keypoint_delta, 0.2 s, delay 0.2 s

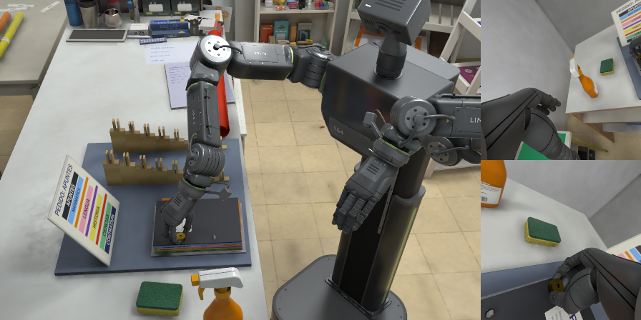R -132 928 788, 1 100 1, -74 2 -67, 13, tips 12 28 103, 21 54 105, 4 53 104, -8 34 51, -18 34 46. L 224 684 648, 0 100 0, 75 0 66, 81, tips 13 10 103, 18 -89 104, 3 -90 105, -11 -90 102, -24 -88 86. Base. Camera 990, 1 66 75, 100 -1 0

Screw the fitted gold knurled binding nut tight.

R501500500492501469502499525t502513496i498491497m500494498r500501497l500501497 L501500499500500501500500501 B500500500
